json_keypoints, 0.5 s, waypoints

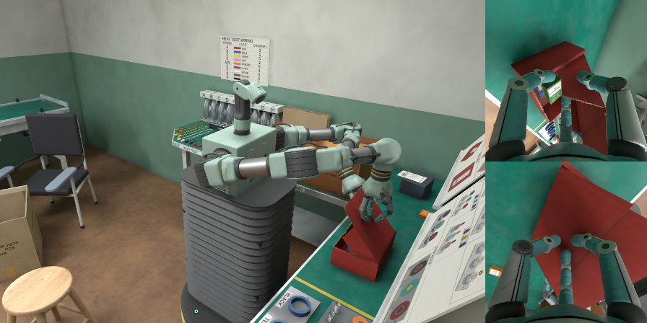R 558 16 171, 0 0 -100, -100 -1 0, 20, tips 0 -19 146, 16 9 146, -16 8 146. L 516 140 110, 70 -26 -66, 69 49 53, 40, tips 0 28 146, 24 -14 146, -24 -14 147. Base. Camera 756 -1010 801, -53 74 -41, 81 59 1
{"right": {"points": [558.1, 16.4, 291.0, 578.1, 16.0, 171.0, 537.7, 15.7, 171.0], "thumb": [0.0, -18.6, 146.0], "index": [15.8, 8.9, 146.1], "middle": [-15.7, 8.4, 146.1]}, "left": {"points": [432.6, 172.1, 189.7, 537.0, 155.1, 125.7, 495.8, 125.7, 94.2], "thumb": [0.0, 27.5, 146.5], "index": [24.2, -13.8, 146.5], "middle": [-24.2, -14.1, 146.6]}, "base": [0.0, 0.0, 0.000]}

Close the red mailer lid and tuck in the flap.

{"right": {"points": [557.6, 16.4, 290.9, 577.6, 16.0, 170.8, 537.2, 15.7, 170.9], "index": [15.9, 9.0, 146.1], "middle": [-16.2, 8.8, 146.3]}, "left": {"points": [418.1, 212.4, 224.1, 517.1, 189.6, 153.5, 471.9, 163.6, 123.9], "thumb": [0.0, 28.2, 146.4], "index": [24.5, -13.5, 146.4], "middle": [-24.8, -14.3, 146.7]}}
